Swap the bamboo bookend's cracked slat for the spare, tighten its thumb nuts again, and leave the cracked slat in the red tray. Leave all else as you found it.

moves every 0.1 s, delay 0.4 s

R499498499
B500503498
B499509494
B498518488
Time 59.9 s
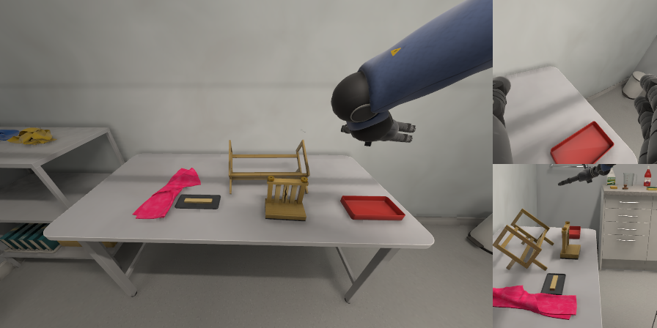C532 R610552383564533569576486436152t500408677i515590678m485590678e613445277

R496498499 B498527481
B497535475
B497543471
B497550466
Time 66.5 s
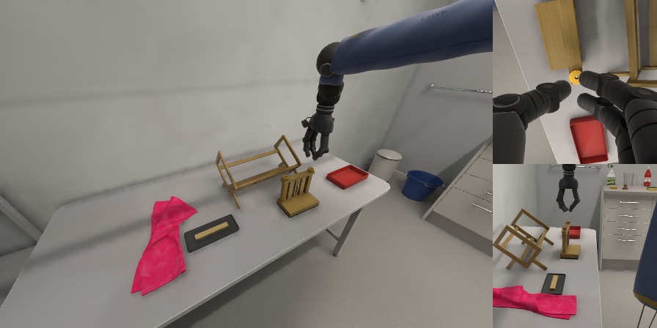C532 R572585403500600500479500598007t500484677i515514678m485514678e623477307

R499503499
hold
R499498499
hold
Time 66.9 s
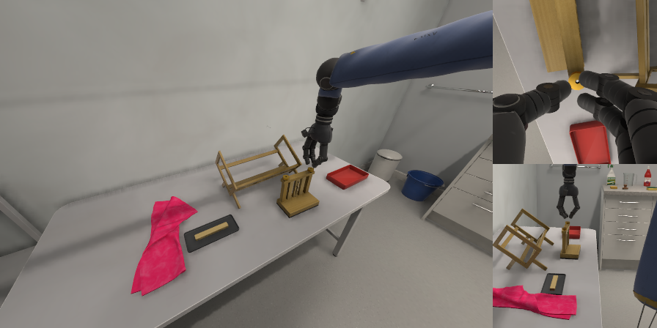C532 R574596404500600500479500598007t500484677i515514678m485514678e626483310

hold
R499507500
R499513499500497499500
R500510499500480499500
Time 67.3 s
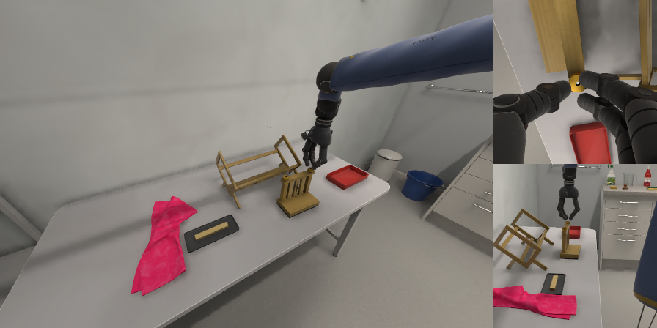C532 R574598404500600500479500598007t500484677i515514678m485514678e626483310

R500505499500461500500i500501501e492493501
R500504499499453500500m500502502e488489500
R500504499499452499500i500502502m500503502e487490500
R500504499500451499500m500504502e487490500
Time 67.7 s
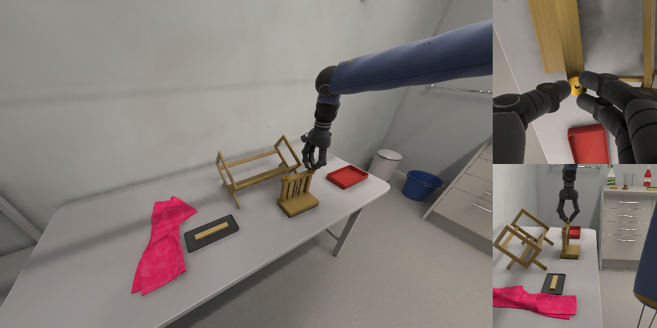C532 R574600404500600500473500596006t500484677i515513677m485513677e627485311

R500504499500449499500m500505503e486488500
R500504500500449499500i500503503e484488501
R499504500500449499500m500506503e483488501
R499505500500449499500i500503503e482489501
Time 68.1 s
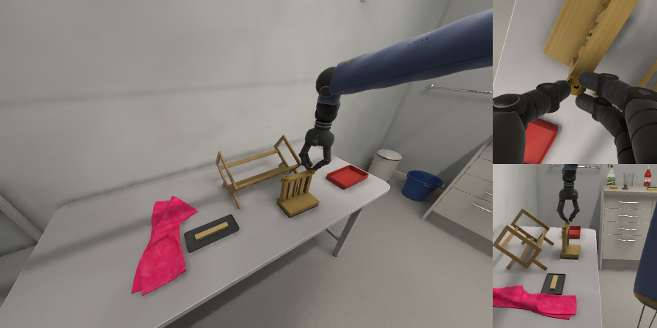C532 R574600405500600500417500556006t500484677i515513677m485512677e623479310

R499505500500449499500m500507503e482489501
R499505500500449499500i500504503e481489501
R498505500500448499500m500507503e480488501
R498506500500448499500i500504502m500507502e479489501
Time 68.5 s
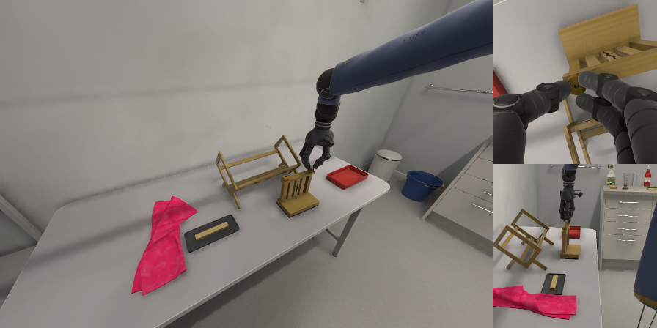C532 R575600405500600500401500483006t500484677i515513677m485512677e616472309

R497506500501449500500m500508502
R497506499501451500500i500504502e490496501
R498505498501453500500e497501502
R498505498501453500500e501504503
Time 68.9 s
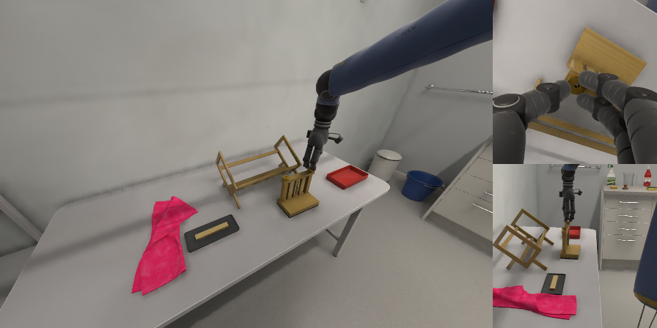C532 R574600406500600499442499418007t500484677i515514678m485513678e607466308

R497505498501453500500e502504503
R497505498501453500500e502504504
R497505498500453500500e503505504
R498505497500453500500e504505503
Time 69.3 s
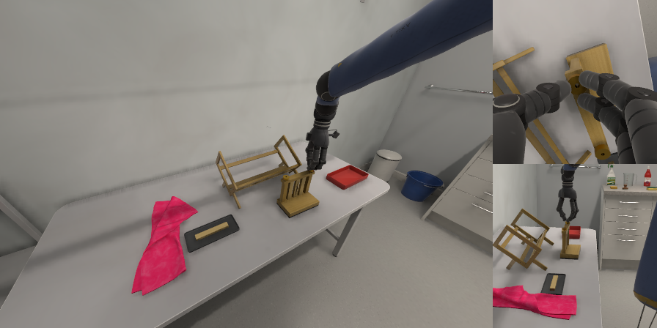C532 R574600406500600499512499401008t500484677i515514678m485515678e601462307

R498506497500453500500e504505503
R499505497500454500500e504505503
R499505497500454501500e504505503
R499505497500454501500m500505503e505505502
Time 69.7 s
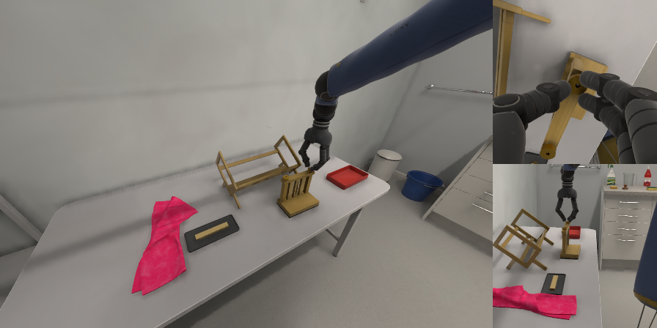C532 R573600406501600500574499433008t500484677i515515678m485515678e601461307

R499502498500467500500e506505502
R499497498e509506502
R499496499499512501500m500505502e525517505
R499496500500536501500i500500499m500501500e531524508
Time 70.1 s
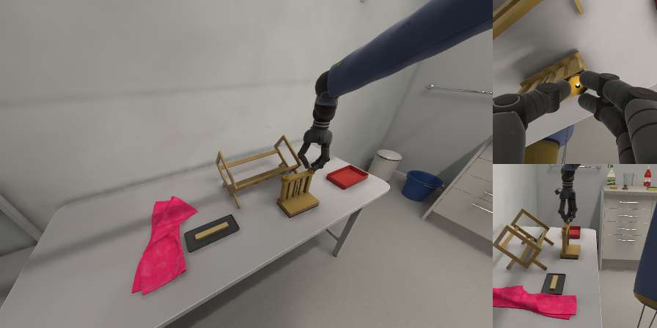C532 R573600405501600500600499496008t500484677i515514678m485515678e601461307

R500498500500548500500i500498498m500496498
R498498500500550500500i500497499
R498498500500550500500i500498499m500496498
R499499500500550500500m500498499
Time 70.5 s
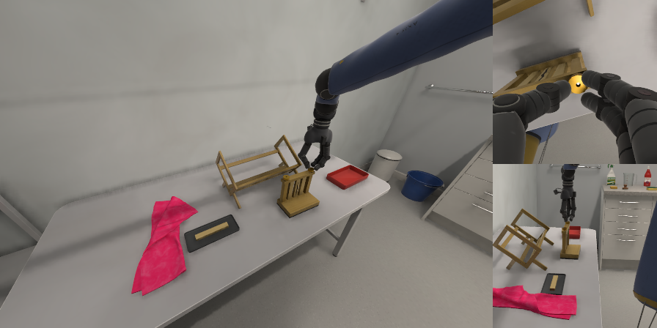C532 R573599405500600500600500500012t500484677i515518680m485520681e606464306

R500500501499550500500e511518508
R500499500499550500500
R500499500500550500500
R501499499500550499500e511518506
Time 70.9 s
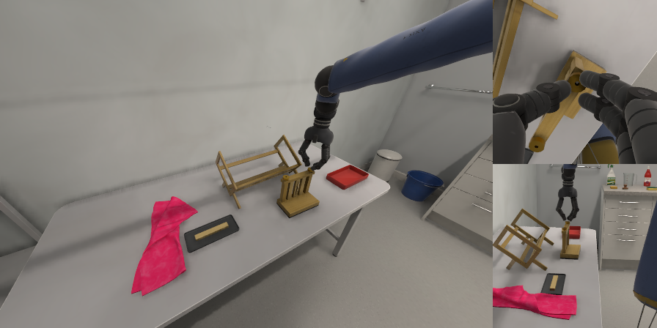C532 R573599405500600500572500431008t500484677i515515678m485515678e616472308

R501499499499550500500
R499499499500549500500e509516506
R500500498500548500500
R499498498500548500500
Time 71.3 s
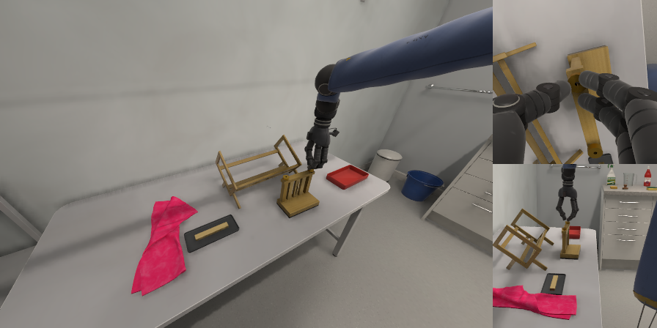C532 R574599405500600500503500400008t500484677i515514678m485515678e622480310

R500499498499548500500e507515506
R500499499499548500500
R499499498500548500500
R499499498500548500500e506514504
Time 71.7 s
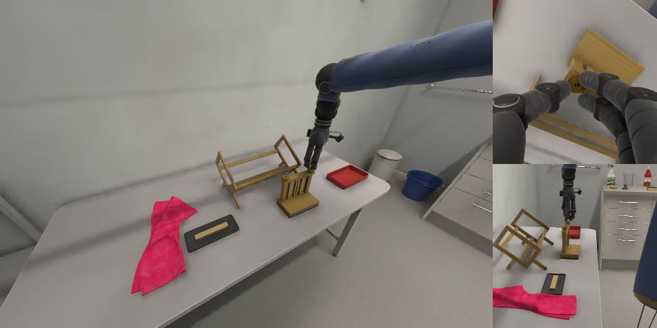C532 R574599405500600500434500425008t500484677i515514678m485515678e627486311

R499499498500548500500
R498499498499548500500
R498499498499548500500e504513505
R498499498500548500500
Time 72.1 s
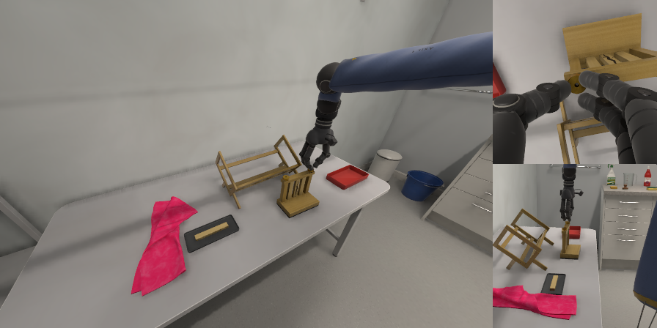C532 R575599405500600500401500490008t500484677i515514678m485515678e631492313

R497499498500547500500
R498499498500545500500e498501502
R498499499500543500500e495493500
R497497499500531500500
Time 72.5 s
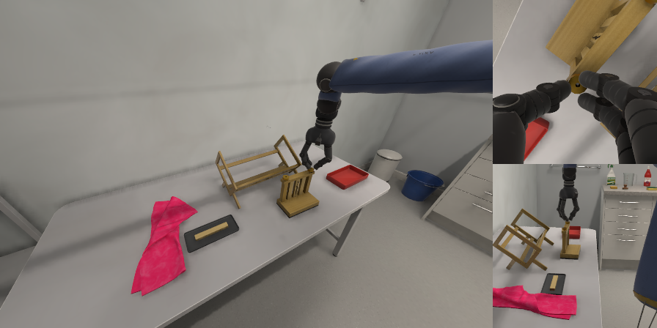C532 R574599404500600500420500560008t500484677i515514678m485515678e633497314

R498499499500513500500
hold
R499499499500500500500
R499498499
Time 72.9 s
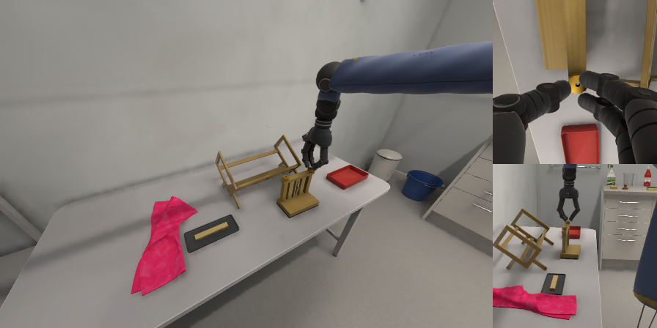C532 R574599404500600500473500596008t500484677i515514678m485515678e634498314

hold
hold
hold
R499498499
hold
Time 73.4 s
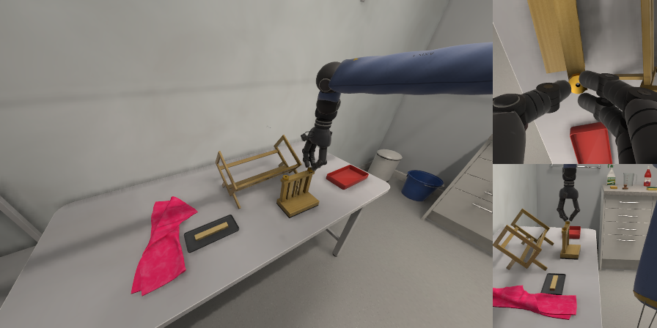C532 R574599404500600500479500598008t500484677i515514678m485515678e634498314

hold
R498499499
R498504499e498500501
R498508499500497500500e495494500
R499505499500480500500e492487498
R500504499500463500500i500501501e492488499
R500504499500455500500e494491499
R500504499500452499500e493492500
